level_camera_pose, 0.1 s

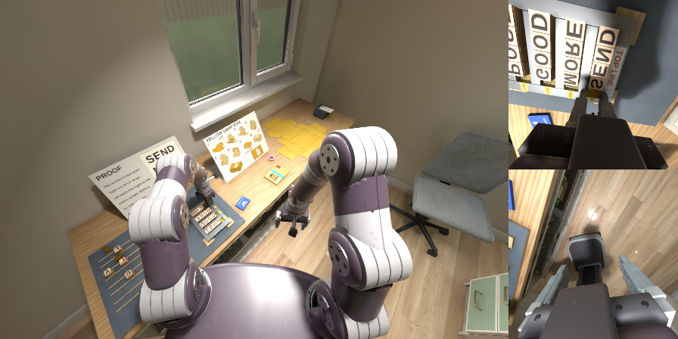R 147 673 297, 0 100 0, 100 0 -8, 94. L -246 799 483, 0 100 -1, -72 0 69, 24. Base. Camera 852, 0 74 67, 100 0 0
R537668324500600500600500492094 L439700371500600499428500569024 B500500500

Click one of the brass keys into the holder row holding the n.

L438699370500600499428501569034
